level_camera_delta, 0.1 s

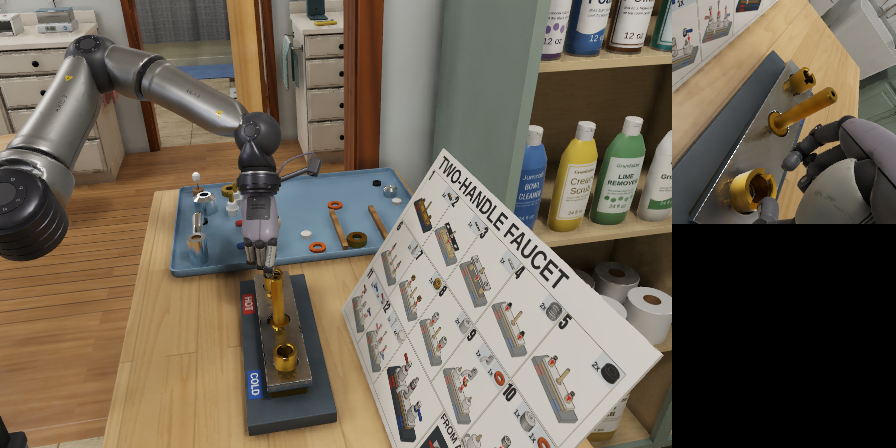R -105 473 680, 0 100 6, 3 6 -100, 16, tips 14 19 91, 14 59 91, 5 37 57, -8 34 51. Base. Camera 1438, -1 50 86, 100 1 0

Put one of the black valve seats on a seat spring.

R500495499500499500501t500500500i500501500m500500504r500499503 B500500500
